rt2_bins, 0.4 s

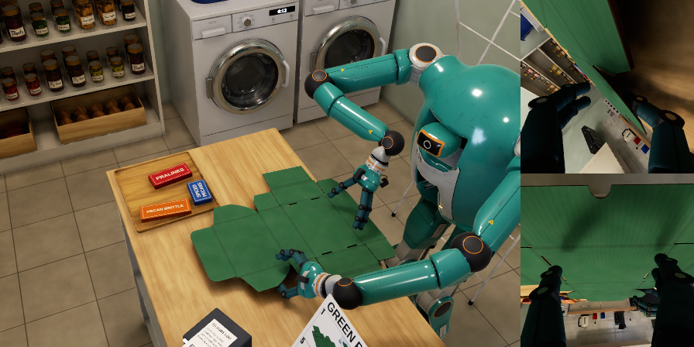R 399 -30 904, 56 4 -82, -1 100 4, 126, tips 0 -75 146, 12 74 147, -12 74 147. L 671 91 896, 32 -85 -41, 53 52 -67, 44, tips 0 29 144, 12 -32 145, -12 -32 145. Base. Camera 1112 927 2044, -32 -69 -65, -91 41 0

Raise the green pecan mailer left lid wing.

0 154 128 105 131 93 130 0 128 128 128 128 128 128 128 128 128 132 126 126 114 130 117 119 128 155 133 128 115 130 128 115 130 128 128 128
